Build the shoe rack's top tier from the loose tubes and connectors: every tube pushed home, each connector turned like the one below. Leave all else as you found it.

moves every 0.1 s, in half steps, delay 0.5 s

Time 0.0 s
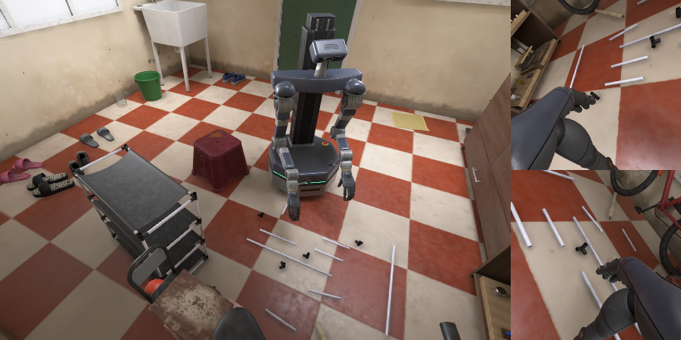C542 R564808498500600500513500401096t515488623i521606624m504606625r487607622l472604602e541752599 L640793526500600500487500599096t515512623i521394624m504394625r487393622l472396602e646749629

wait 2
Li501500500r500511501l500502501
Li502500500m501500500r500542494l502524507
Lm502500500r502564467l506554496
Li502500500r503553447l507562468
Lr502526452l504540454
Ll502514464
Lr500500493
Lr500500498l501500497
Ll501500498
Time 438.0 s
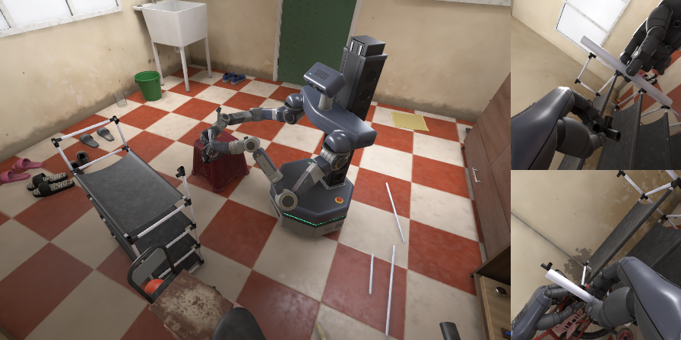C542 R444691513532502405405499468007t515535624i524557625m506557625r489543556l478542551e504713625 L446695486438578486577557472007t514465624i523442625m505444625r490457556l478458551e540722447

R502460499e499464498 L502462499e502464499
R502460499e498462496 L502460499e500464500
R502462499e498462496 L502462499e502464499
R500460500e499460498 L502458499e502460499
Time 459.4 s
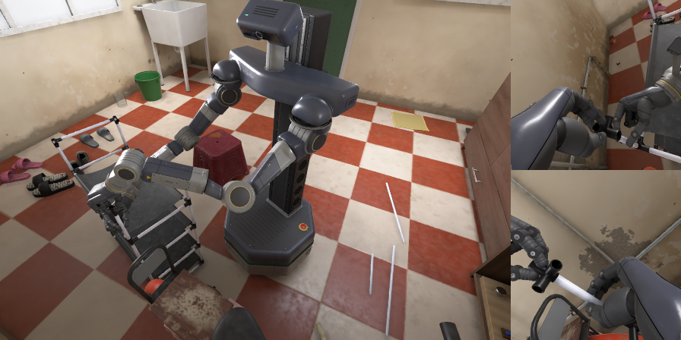C542 R387688380566503425425502434007t514535624i523557625m507557625r489543556l478542551e424671492 L389662379493600499600507499006t515465624i525442626m505445625r490457556l478458551e491640376

Lt501488496i498507498m500505498
Rt502521492 Lt500496499i500503499m500502499
Lt500501500i501500500m500499500
Lt500502500i500498500m500498500
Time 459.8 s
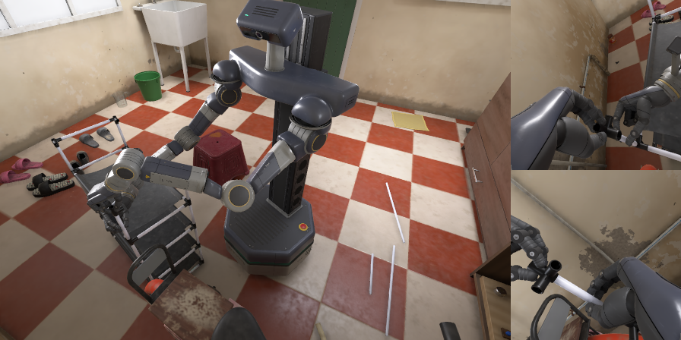C542 R387688380566503425425502434007t514535624i523557625m507557625r489543556l478542551e424671492 L389661379494600499600506499007t516465624i525442626m506445625r490457556l478458551e491639376

Lt500503500i500497500m500497500
Lt500504500i500496500m500496500
Lt500511500i500487499m500486500r500502503l501502502
Lt500509500i499489500m500485500r500501503l500501503
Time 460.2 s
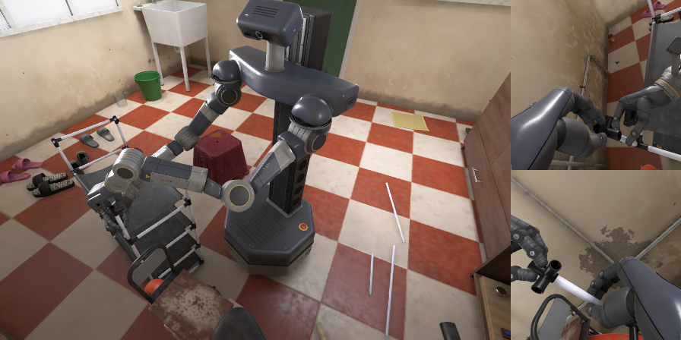C542 R387688380566503425425502434007t515535624i523557625m507557625r489543556l478542551e424671492 L389661379494600499600506499008t515466624i524442626m506444625r490457556l478458551e491639376

Lt500506500i499492500m500490500r500502507l501502506
L502500499i499498500r500501504l500501503
Lm501501500
Lr500500502l501501503
hold
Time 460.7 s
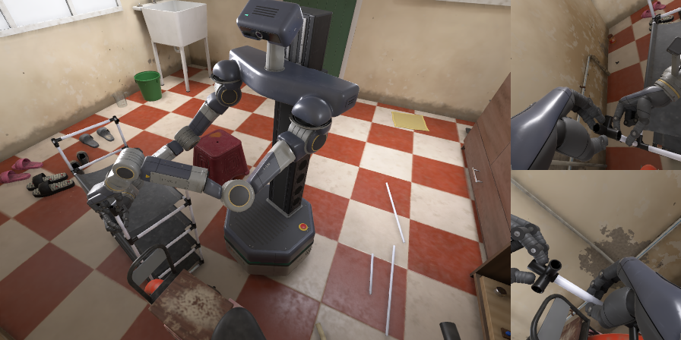C542 R387688380566503425425502434007t515535624i523557625m507557625r489543556l478542551e424671492 L389661379494600499600506499016t515470625i525438626m506440625r490457556l478458551e491639376

Lr500500502
Lr500500502
Ll500500501
hold
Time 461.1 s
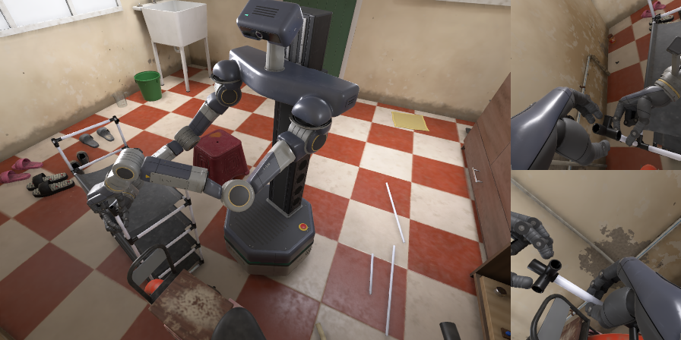C542 R387688380566503425425502434007t515535624i523557625m507557625r489543556l478542551e424671492 L389661379494600499600506499035t515478625i523428625m506428625r490459562l478460556e490639376

Rt501516494i499493497m499492496 Lr500501501
Rt500505498i500497499m500497499
Rt500499500i500501500m500501500
Rt500498500i500502500m500502500
Rt500497500i500504500m500504500
Rt500496500i500504500m500504500
Rt500489500i500511500m500511500r500499502l501498502
Rt500491500i500510500r500498506l501497503
Rr500499504l501498506
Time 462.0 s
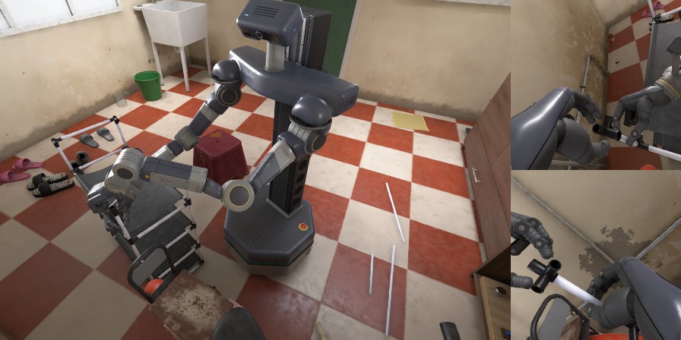C542 R387688380566503425425502434008t515534624i523557625m507558625r489543556l478542551e424671492 L389661379494600499600506499034t515478625i523428625m507429625r490460566l479461560e490639376

Rm499503500r500499503l500500504
Rr500500502l501500503
Rl500500502
Rr500500502
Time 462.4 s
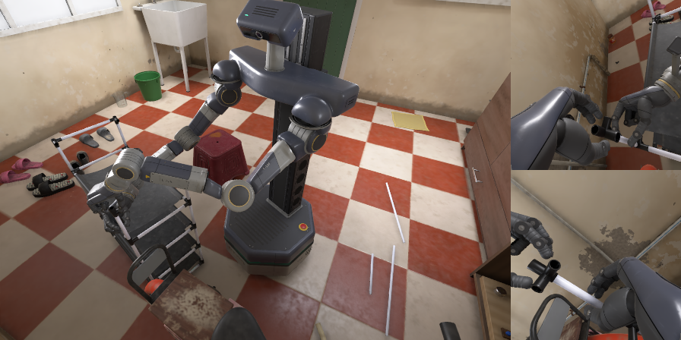C542 R387688380566503425425502434016t515530624i523561625m507562625r489543556l478542551e424671492 L389661379494600499600506499034t515478625i523428625m507429625r490460566l479461560e490639376

Rr500500502l500500502
Rr500500502
Rr500500502
Rr500500502
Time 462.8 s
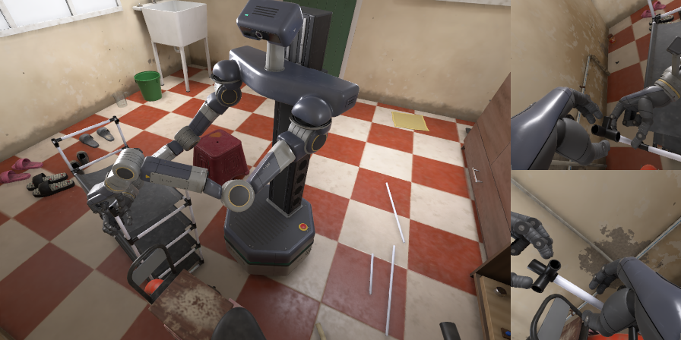C542 R387688380566503425425502434033t515522624i523571625m506571625r490541561l478539557e424671492 L389661379494600499600506499034t515478625i523428625m507429625r490460566l479461560e490639376

hold
Rr500499501
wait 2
R492498512t500502500m500499500 L503488501t500499500i500501500m500501500
R482496525t501511498i500496499m500495498r500500498l501500499 L504478500
R474490541502498504500t500503500i500499500m500499500r500501500l501500500 L505466502
R472484551503496507500t501511497i500495499m500494498r500501498l501500499 L507460501
R482474549507492517500t499497501i500500501m500500501r500500501l500500501 L512458502502500499500
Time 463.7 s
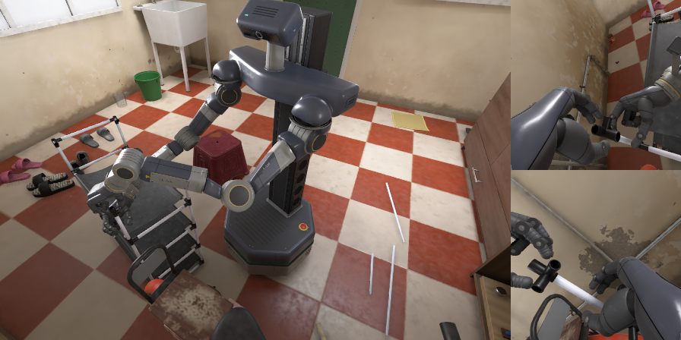C542 R387688380566503425425502434034t515522624i523571625m506571625r490540566l478539559e424671492 L389661379494600499600506499034t515478625i523428625m507429625r490460566l479461560e490639376

R496466541509486527500t500504500i500499500m500498500r500499500l500501500 L518460501504498498500
R505460533512484532500t499494502i500502501m500502502r500500501l500500501e473470533 L525464502509492496500
R513460529512482532500m500502501e473468533 L531474502517488493500
R514458529512482532500 L536482502521488493500
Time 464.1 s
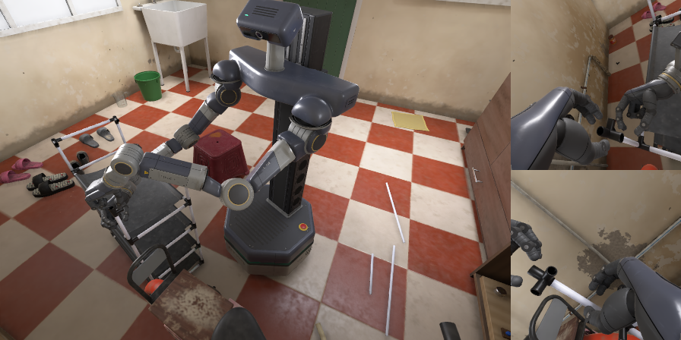C542 R383687385566505425425501434025t516529623i523568624m506568624r490540565l479539559e423670494 L389657379494600499600506499033t515477625i523429625m507430625r490460566l479461560e490637376

R516458528512484532500t500498500 L538488501521488493500
R516458528512484532500 L539490501518488492500
R516458528512484532500 L540490502518488492500
R516456528512482532500 L542490502520488491500
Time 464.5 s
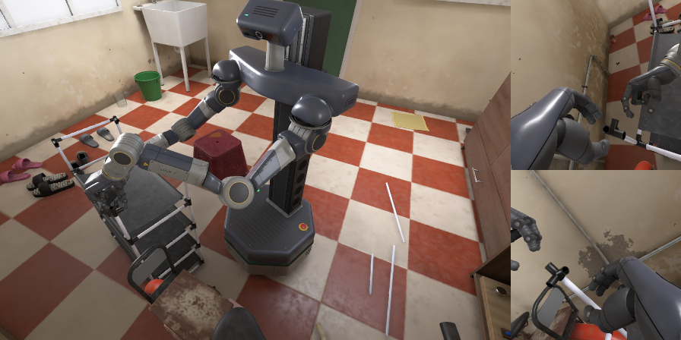C542 R381680396571524433433492426024t515529624i523568625m506567625r490540566l479539559e419666502 L393649380497600504600503503032t515477625i523429625m507430625r490460566l479461560e490634374

R516458528512482532500e477456523 L542488502520488491500
R517458525512484532500 L540490502518488492500
R518458527512484532500 L540490502518486492500e519510488
R518458527512482532500 L540490502520486491500e519508488
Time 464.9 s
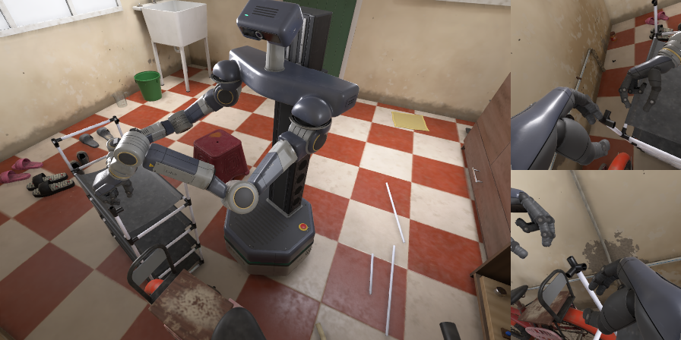C542 R384673402569546445446484418028t515525624i523569625m506569626r490540566l479539560e414660509 L401646381501598518599497512032t515477625i523429625m507430625r490460566l479461560e493635372

R518460527512482532500 L540490502520488491500
R518460527512484532500 L540492502520488491500
R518460527512484532500 L542490502518488492500
R518458527512484532500 L542490502518488492500
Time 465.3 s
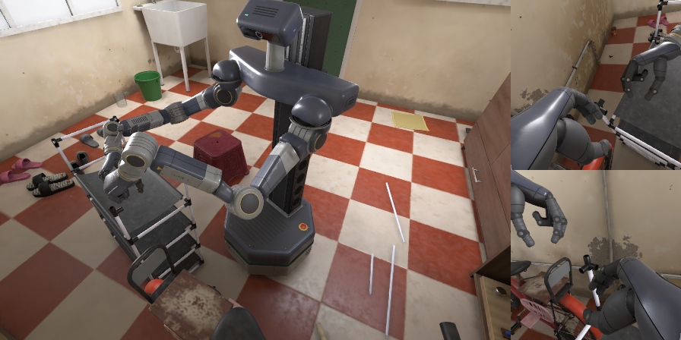C542 R387664409562567458461480410028t515525624i523569625m506569626r490540566l479539560e410651515 L410644382504594533597489521032t515477625i523429625m507430625r490460566l479461560e496638370

R521460528513484531500 L540490502520488491500
R521460528513482531500e490448513 L540490502520488491500
R520460526512482532500e492450512 L542492502518488492500
R520462526511484530500e495450513 L540492502519488494500e525512487
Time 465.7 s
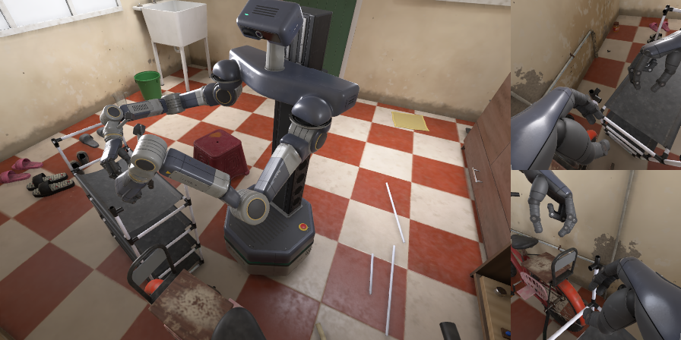C542 R390658415549582470476480405028t515525624i523569625m506569626r490540566l479539560e407641520 L417642383505589546594480528032t515477625i523429625m507430625r490460566l479461560e500641368

R520462526511484530500 L540490502521488493500e533506480
R521462528512484532500 L542490502520488491500e534502479
R518466527511484530500 L540492502518490492500e533504481
R512478517508490518500 L525496502511494495500e521502489
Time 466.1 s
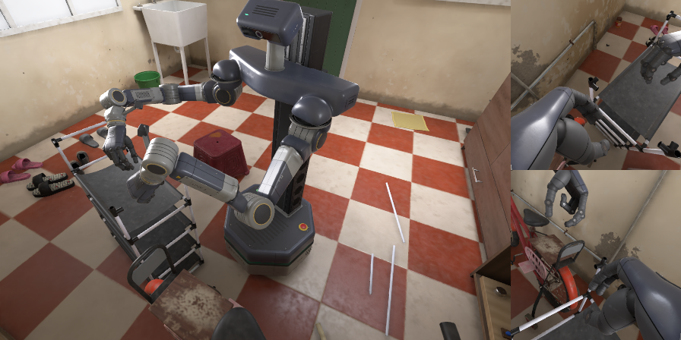C542 R393649422528595485495486401028t515525624i523569625m506569626r490540566l479539560e405631523 L427639384505580560589469533032t515477625i523429625m507430625r490460566l479461560e504644367

hold
hold
hold
hold
